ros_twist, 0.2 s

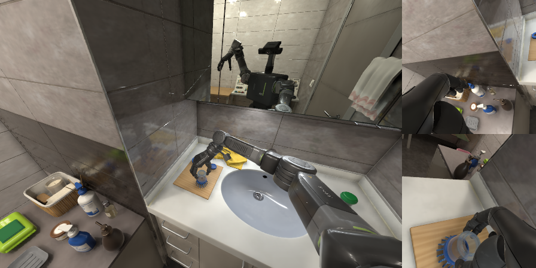R 541 -186 73, 0 0 -100, 4 100 0, 43, tips 15 16 125, 24 74 126, 6 75 125, -10 40 66, -22 39 59. L 276 246 479, 0 0 -100, -100 0 0, 96, tips 15 12 123, 21 -106 124, 4 -106 125, -13 -107 122, -28 -104 102. Base. Head -18 31. Camera 81 -28 615, 81 -27 -52, -32 -95 0

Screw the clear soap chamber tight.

right_twist: {linear: {x: -0.001, y: 0.000, z: -0.007}, angular: {x: 0.00, y: 0.00, z: -0.06}}
right_gripper: {position: 0.027}
right_thumb: {thumb_x: 0.003, thumb_y: 0.039, thumb_z: -0.009}
right_index: {index_x: -0.004, index_y: -0.010, index_z: -0.007}
right_middle: {middle_x: 0.000, middle_y: -0.016, middle_z: -0.006}
right_ring: {ring_x: 0.000, ring_y: 0.003, ring_z: -0.005}
right_little: {little_x: 0.000, little_y: 0.000, little_z: 0.000}
left_twist: {linear: {x: 0.000, y: 0.000, z: 0.000}, angular: {x: 0.00, y: 0.00, z: 0.00}}
left_gripper: {position: 0.096}
left_thumb: {thumb_x: 0.000, thumb_y: 0.000, thumb_z: 0.000}
left_index: {index_x: 0.000, index_y: 0.000, index_z: 0.000}
left_middle: {middle_x: 0.000, middle_y: 0.000, middle_z: 0.000}
left_ring: {ring_x: 0.000, ring_y: 0.000, ring_z: 0.000}
left_little: {little_x: 0.000, little_y: 0.000, little_z: 0.000}
cmd_vel: {linear: {x: 0.000, y: 0.000}, angular: {z: 0.00}}
head: {pan: 0.00, tilt: 0.00}
